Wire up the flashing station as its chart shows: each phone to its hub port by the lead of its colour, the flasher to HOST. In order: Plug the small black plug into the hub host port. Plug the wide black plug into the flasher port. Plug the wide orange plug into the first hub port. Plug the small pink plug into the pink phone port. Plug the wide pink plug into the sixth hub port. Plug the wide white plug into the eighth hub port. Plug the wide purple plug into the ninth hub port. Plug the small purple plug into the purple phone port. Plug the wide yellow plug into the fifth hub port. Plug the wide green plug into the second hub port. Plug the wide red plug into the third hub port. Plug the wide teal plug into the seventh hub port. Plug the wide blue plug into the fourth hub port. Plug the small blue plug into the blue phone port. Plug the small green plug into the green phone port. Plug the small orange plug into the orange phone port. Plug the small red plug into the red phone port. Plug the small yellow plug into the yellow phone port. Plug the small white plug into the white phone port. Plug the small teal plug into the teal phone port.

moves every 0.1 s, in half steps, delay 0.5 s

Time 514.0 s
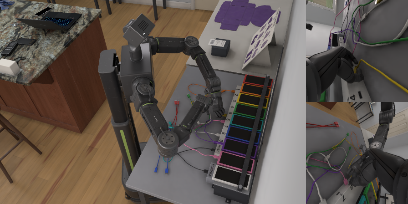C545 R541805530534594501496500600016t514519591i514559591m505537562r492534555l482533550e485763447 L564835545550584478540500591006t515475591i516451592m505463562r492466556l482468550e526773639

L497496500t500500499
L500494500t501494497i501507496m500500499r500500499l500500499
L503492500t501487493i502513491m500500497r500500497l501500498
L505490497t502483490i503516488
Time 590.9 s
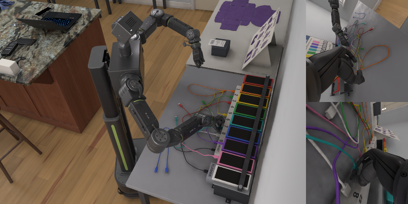C545 R559834520553582478534504594006t516526591i516550591m506538553r492537547l482535543e474777462 L542804627534594494517500599015t514480591i514441592m506463562r492466556l483467550e479754700

R486500504503504500500t500498500i500503500
R478500508504508498500t500497500i500503500
R473502512504510498500t498494500i499507500m500499504r500498502l500499503
R473502512504510498500t498496500m500498506r500499502
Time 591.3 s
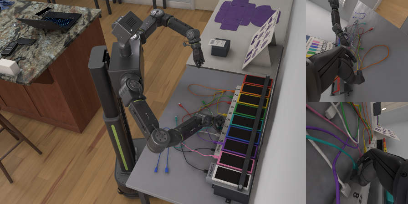C545 R559834519553582478534504594006t517525591i515550591m506538553r492537547l482535543e474777462 L542804627534594494517500599015t514480591i514441592m506463562r492466556l483467550e479754701

R481502508504508498500t498498500m500498506r500499504l500498505
R489500504m500500505r500499503
Ri500500501m500500504r500498504l500500503
Rt500501500l501500501
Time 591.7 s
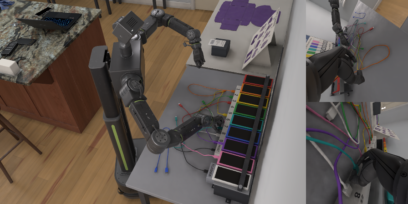C545 R557835520552582477537502593011t516522591i515553591m506538553r492537547l482535543e472778462 L542804626534594494517500599015t514480591i514441592m506463562r492466556l483467550e479754701

Rr500499503l501500501
Rl501500501
Rt500505500i500495500r500500502l500500501
Rl500500501
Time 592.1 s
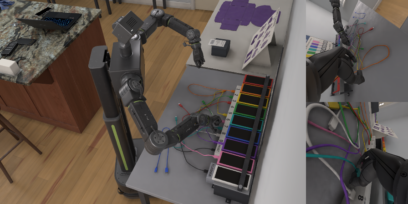C545 R554835521552582477541500591016t514519591i514559591m506536560r492535551l482533548e470779461 L542804626534594494517500599015t514480591i514441592m506463562r492466556l483467550e479754701

R498496499i501495500
Rt500502500i501495500
Rt500502500i501495500
Ri500495500
Rt500503500i500495500
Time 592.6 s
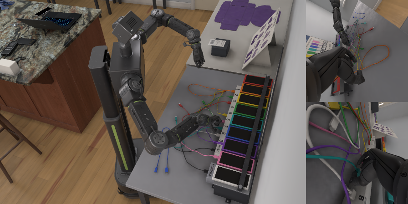C545 R554835521552582477541500591010t514523591i514555592m506536562r492533555l482533550e470779461 L542804626534594494517500599015t514480591i514441592m506463562r492466556l483467550e479754701

Rt500503500i500495500
Rt500503499i501495499
Rt500504499i501496499
R499498502t500504500
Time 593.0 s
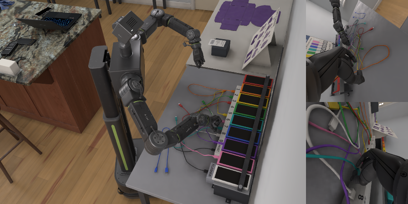C545 R554835521552582477541500591005t514526591i515549592m506536562r492533555l482533550e470778461 L542804626534594494517500599015t514480591i514441592m506463562r492466556l483467550e479754701

R502498501t500502499i500498499
R504496501t501509495i501491494m500500498r500501498l500500499
R508494499t502515491i503486490m500500497r500500497l500500498
R510494497t502517490i503484488l501500498
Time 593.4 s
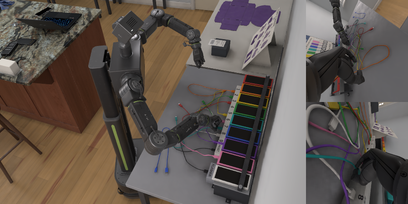C545 R554835521552582477541500591000t514529590i516544592m506536562r492533555l482533550e470778461 L542804626534594494517500599015t514480591i514441592m506463562r492466556l483467550e479754701

R511496496m500500497r500500498l501500498
R512502494m500500497r500500498l501500498
R513508493500500500500r500500498
R513510493i503486490m500500497r500500498l500500498
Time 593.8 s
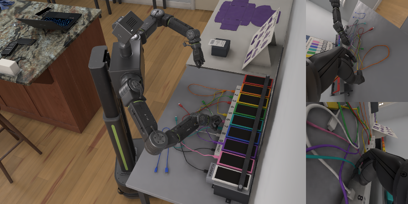C545 R555834521552582477541500591000t515530590i517544592m506536560r492534554l482533549e471778461 L542804626534594494517500599015t514480591i514441592m506463562r492466556l483467550e479754701

R515508491
R515502491t501515493i503486491m500500497r500500498l500500498
R513496490
hold
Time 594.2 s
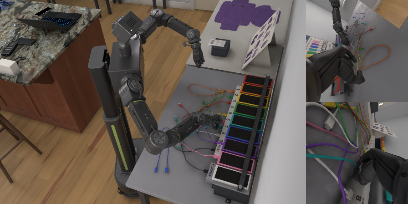C545 R555834521552582477540500591000t516531588i517542590m506536557r492534551l483533547e471779462 L541804627534594494517500599015t514480591i514441592m506463562r492466556l483467550e479754701

Rm500501499r500501499l500501499
hold
R508500493
hold
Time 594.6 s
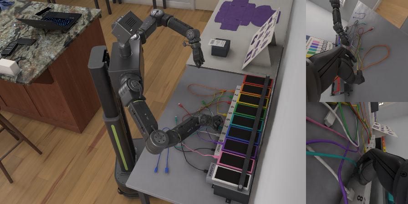C545 R556835521552582477540500591000t516531588i516542590m506536554r492533549l482533545e472779462 L542804627534594494517500599015t514480591i514441592m506463562r492466556l483467550e479754700

Rr499501499l500501499
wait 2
R502500497t501513494i503488493m500500501 L484486498
R498500499t499504499i500499498m500500504r500499502l501499502 L463472499
R496498499t498493502i498512501m500499505r500499504l500499504 L433448498
R493496499t499489502i498516501m499499508r500499507l500499504 L412434499
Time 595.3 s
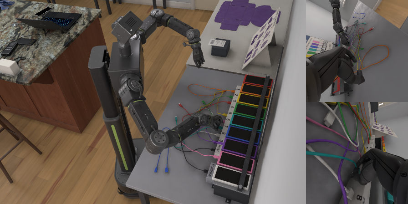C545 R556835521552582477540500592000t516531589i516542590m506537553r491535548l482535543e472779462 L542804627534594494517500599015t514480591i514441592m506463562r492466556l483467550e479754700

R485484506t498487502i498516501l500499503 L412434499
R475468509t498489501i499508500r500500504 L427446499
R465442506500506500500t499496500i500502500l500500501 L453468499
R459418493500516500500t500501500l500500501
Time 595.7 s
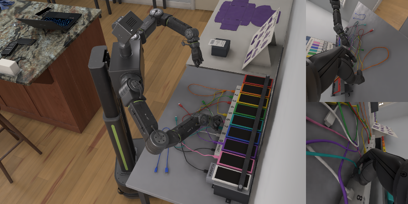C545 R556835521552582477540500591000t515530589i516545590m506537556r491534549l482534545e471779462 L537800626534594494517500599015t514480591i514441592m506463562r492466556l483467550e475753702

R459396475502528501500l500500501 L490494500
R458384457502538501500l500500501
R452384434502546501500
R444394416499550502500m500500501l501500501
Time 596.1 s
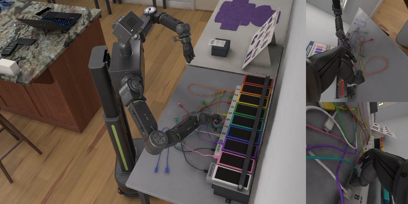C545 R553830522552582477541500591018t514517591i514560591m505536562r491534555l482533548e470777460 L525791626535594494517500599015t514480591i514441592m506463562r492466556l483467550e467751706

R436412397499552502500
R429432386499550502500
R428452385500548500500
R432470393500544500500
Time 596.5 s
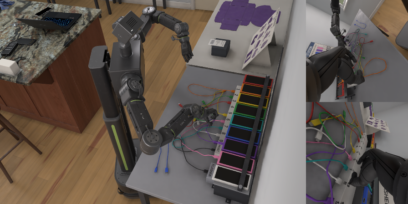C545 R546813515546583468558499582016t514520591i514559591m505536562r491534555l481533549e463768456 L524791626534594494517500599015t514480591i514441592m506463562r492466556l483467550e466751706

R446488414502536501500
R460502438500526503500
R478508463499516502500
R489506481
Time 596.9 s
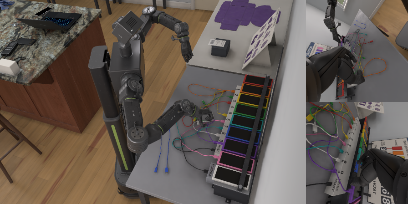C545 R535800497535583456578500562015t514520591i514559591m505536563r491534555l482533550e447754452 L524790626534594494517500599015t514480591i514441592m506463562r492466556l483467550e466751706

R495502493
hold
hold
hold
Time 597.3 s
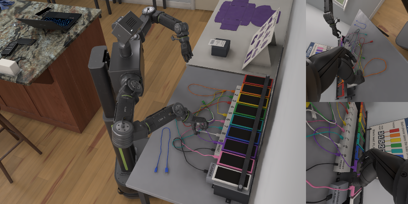C545 R528799485527583451588500548015t514520591i514559591m505536563r491534555l482533550e437745452 L524790626534594494517500599015t514480591i514441592m506463562r492466556l483467550e466751706

hold
B501501497
B503503488
B506507475
B509511462
B513514450
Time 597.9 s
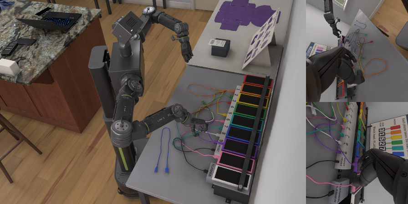C545 R527800485526583450588500547015t514520591i514559591m505536563r491534555l482533550e436745452 L524790626534594494517500599015t514480591i514441592m506463562r492466556l483467550e466751706

B515517440
B517519432
B518520427
B519521425
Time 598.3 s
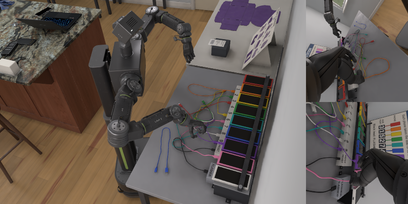C545 R522800480523583449591500541015t514520591i514559591m505536563r491534555l482533550e430745454 L529790622534594492524500597015t514480591i514441592m506463562r492466556l483467550e477751706

B520521425
B519520427
B517518432
B515517439
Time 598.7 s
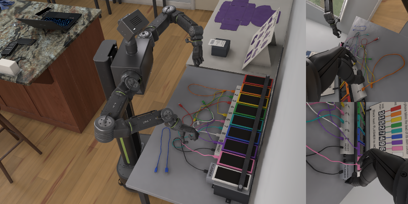C545 R508800471512583445598500522015t514520591i514559591m505536563r491534555l482533550e412745463 L543790608531594485543500590015t514480591i514441592m506463562r492466556l483467550e508751700

B513514448
B510511459
B507508472
B504504486
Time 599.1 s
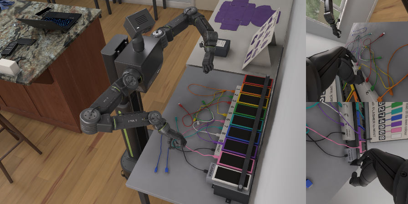C545 R491800463500583444600500500015t514520591i514559591m505536563r491534555l482533550e395745477 L554791590527594479561500579015t514480591i514441592m506463562r492466556l483467550e541751687

hold
hold
hold
hold
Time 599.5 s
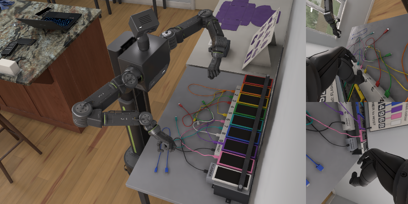C545 R480800460493583444599500488015t514520591i514559591m505536563r491534555l482533550e387745486 L559791578524594476571500571015t514480591i514441592m506463562r492466556l483467550e558751677

hold
R499516502
R497538500500498500500
R496572502500496500500
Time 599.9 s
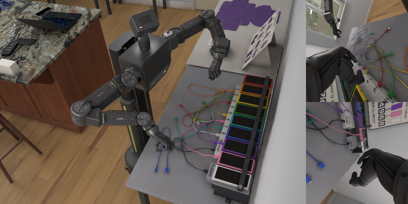C545 R479800460493583444599500487015t514520591i514559591m505536563r491534555l482533550e386745487 L559790577524594475571500570015t514480591i514441592m506463562r492466556l483467550e559751676

R494598501500492500500
R496616502500492500500
R494618501500492500500
R495600503500494500500
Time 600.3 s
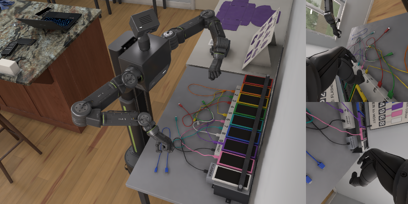C545 R479802460493583444599500487015t514520591i514559591m505536563r491534555l482533550e387745486 L559790577524594475571500570015t514480591i514441592m506463562r492466556l483467550e559751676

R495576503500494500500
R496544505
R498520503
hold
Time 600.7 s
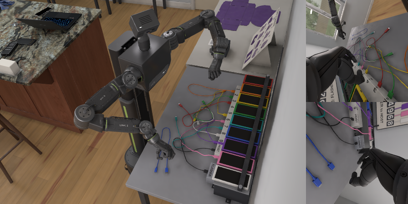C545 R479820460495583444600500491015t514520591i514559591m505536563r491534555l482533550e390750483 L559790577524594475571500570015t514480591i514441592m506463562r492466556l483467550e559751676

hold
hold
R499524502500502500500
R500548503500504500500
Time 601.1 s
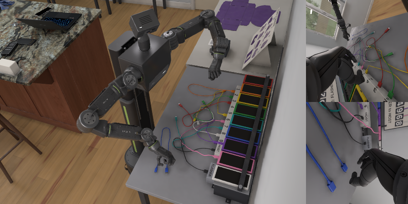C545 R478829460496583444600500494015t514520591i514559591m505536563r491534555l482533550e392754482 L559790577524594475571500570015t514480591i514441592m506463562r492466556l483467550e559751676

R500558503500504500500
R499550502
R499532502
hold
hold
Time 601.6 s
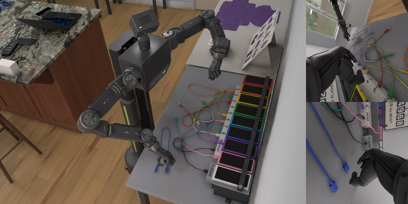C545 R478833460496583444600500493015t514520591i514559591m505536563r491534555l482533550e393756481 L559790577524594475571500570015t514480591i514441592m506463562r492466556l483467550e559751676

hold
hold
Rt501503500i500498501
Rt501505500i500496501
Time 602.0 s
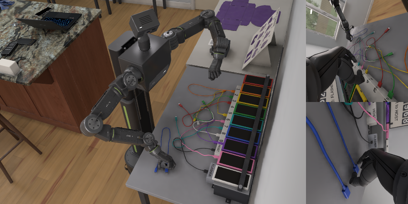C545 R479839460495583444600500492015t514520591i514559591m505536563r491534555l482533550e396760480 L559790577524594475571500570015t514480591i514441592m506463562r492466556l483467550e559751676

hold
R497502500i501495500
Ri501495500
Rt501501500i501495500
Rt500502500i500495500
Rt500502500i500495500
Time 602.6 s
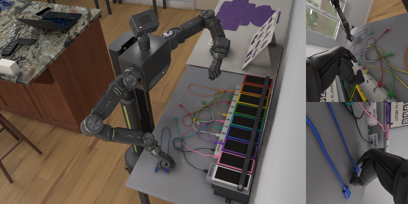C545 R479839460495583444600500492012t514523591i514558592m505536563r491534555l482533550e396760480 L559790577524594475571500570015t514480591i514441592m506463562r492466556l483467550e559751676

Rt500503500i500497500
Rt501507496i501492496m500500499r500500499
Rt503517490i504483489m500500497r500500497l500500498
Rt504523484i506478483
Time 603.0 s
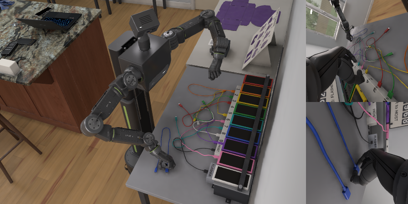C545 R479839460495583444600500492007t514525590i515553591m505536563r491534555l482533550e396760480 L559790577524594475571500570015t514480591i514441592m506463562r492466556l483467550e559751676

Rm500500497
Rt504524484i506477483m500500497r500500498l501500498
Rr500500498
Rm500500497r500500498l501500498
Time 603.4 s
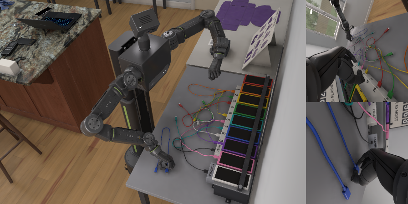C545 R479839460495583444600500492005t514527590i515552591m505536562r491534555l482533550e396760480 L559790577524594475571500570015t514480591i514441592m506463562r492466556l483467550e559751676

hold
Ri506476482m500500497r500500498l500500498
hold
hold
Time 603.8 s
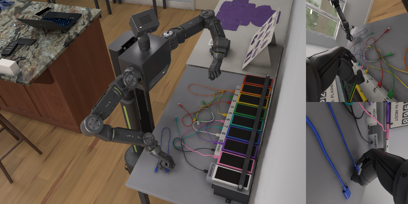C545 R479839460495583444600500492004t514527590i515552591m505536558r492534552l482533547e396760480 L559790577524594475571500570015t514480591i514441592m506463562r492466556l483467550e559751676

R499482502m500501499r500501498l500501499
R500462503500498500500
R509434515497486500500t503522485i506477484m500501499l500501499
R519418530497474500500t501518488i504481487m500501498r500501499l500501499
R531404548496458499500t500514492i503485491r500501498l500501498
R543396559496448499500r500501499l500501499
